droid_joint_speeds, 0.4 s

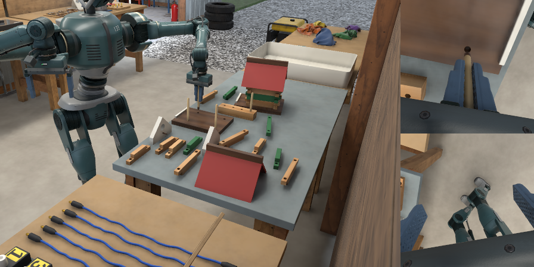R joints 112 77 -87 113 -76 109 -100, 366 -365 280, 1 0 -100, -66 -75 -1, 110. L joints 97 68 -107 117 -93 79 -23, 390 303 91, 0 1 -100, -95 -30 0, 9. Torso joints 432. Base. Camera 1475 -838 736, -60 65 -47, 72 70 4

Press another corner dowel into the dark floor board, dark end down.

[0.00, 0.00, 0.00, 0.00, 0.00, 0.00, 0.00, 0.00, -0.07, -0.03, -0.02, -0.02, -0.06, -0.07, 0.01, 1.00, 0.000, 0.000, 0.000, 0.000]
